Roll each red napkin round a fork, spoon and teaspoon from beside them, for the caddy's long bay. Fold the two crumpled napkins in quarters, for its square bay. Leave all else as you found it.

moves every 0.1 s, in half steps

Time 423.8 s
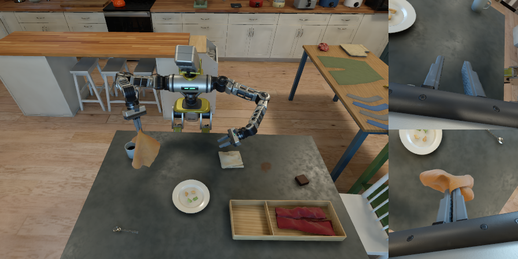C542 R424709475516592463428486433002e386680558 L533762500413549494485484598032e610726568

R560480540506474503500e514480502 L457496498484524516500
R563484546507474503500 L455498498484522514500e479516467
R564484550507474503500 L456498500486520512500
R566486553505476503500 L456498500488516512500
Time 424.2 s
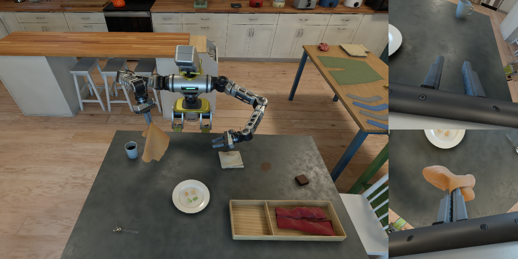C542 R436705483520593470441487421002e389676558 L524762500408539503501494600032e606730561

R566490555505478503500 L458502500491512509500
R563494558505480503500 L462504501495508505500
R559496558504484501500 L464504503
R547496548504488501500 L472504502
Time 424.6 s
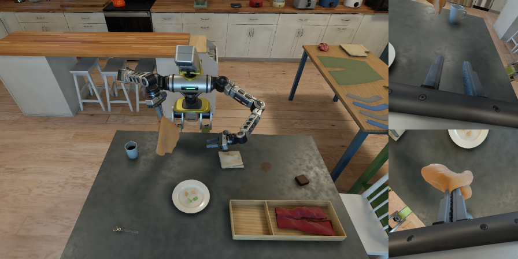C542 R452703497522595477456489411002e391673558 L514762501406534509510500600032e602734557

R533498534502492502500 L482504501
R517500518 L492504499
hold
R500500500
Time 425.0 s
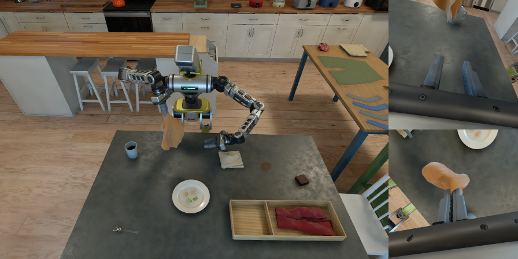C542 R456703502522595479459489409002e392672558 L512763501407534509510500600032e601735556

hold
hold
hold
hold
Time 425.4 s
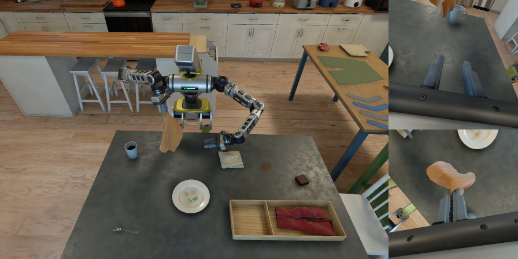C542 R456703502522595479459489409002e392672558 L512763501407534509510500600032e601735556

hold
hold
hold
hold
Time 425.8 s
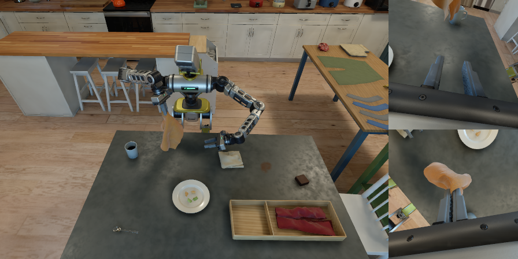C542 R456703502522595479459489409002e392672558 L512763501407534509510500600032e601735556

hold
hold
hold
hold
